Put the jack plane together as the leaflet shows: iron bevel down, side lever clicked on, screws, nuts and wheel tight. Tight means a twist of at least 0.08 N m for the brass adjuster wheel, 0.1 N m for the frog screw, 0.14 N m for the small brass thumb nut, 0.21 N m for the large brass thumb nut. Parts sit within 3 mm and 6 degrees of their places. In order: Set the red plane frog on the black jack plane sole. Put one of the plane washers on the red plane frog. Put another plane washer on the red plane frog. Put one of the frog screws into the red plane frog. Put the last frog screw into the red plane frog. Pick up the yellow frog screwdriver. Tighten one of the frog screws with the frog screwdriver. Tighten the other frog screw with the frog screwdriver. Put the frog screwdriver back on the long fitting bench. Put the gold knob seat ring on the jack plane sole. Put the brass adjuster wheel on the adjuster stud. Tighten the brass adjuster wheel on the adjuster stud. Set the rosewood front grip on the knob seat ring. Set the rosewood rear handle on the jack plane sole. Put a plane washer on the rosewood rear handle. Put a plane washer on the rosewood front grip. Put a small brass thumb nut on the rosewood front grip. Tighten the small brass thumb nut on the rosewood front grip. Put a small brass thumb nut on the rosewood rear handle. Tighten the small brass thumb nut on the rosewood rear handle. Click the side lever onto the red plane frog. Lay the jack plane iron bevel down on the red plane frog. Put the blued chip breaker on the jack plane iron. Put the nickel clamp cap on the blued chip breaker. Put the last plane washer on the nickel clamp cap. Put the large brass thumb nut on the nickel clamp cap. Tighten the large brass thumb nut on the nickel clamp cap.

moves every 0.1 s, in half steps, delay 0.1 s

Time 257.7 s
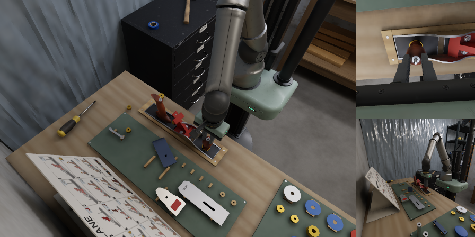C554 R535686361503600503422500562019e546565423

R496452499500500500511
R472448504
R443458510
R419480515500500500500
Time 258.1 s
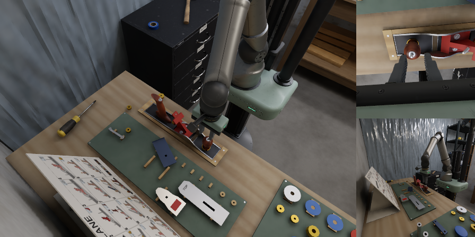C554 R530677362503600503422500562030e550562427

R406500521500500502500
R399510521
R401510522498500502500
R399512521
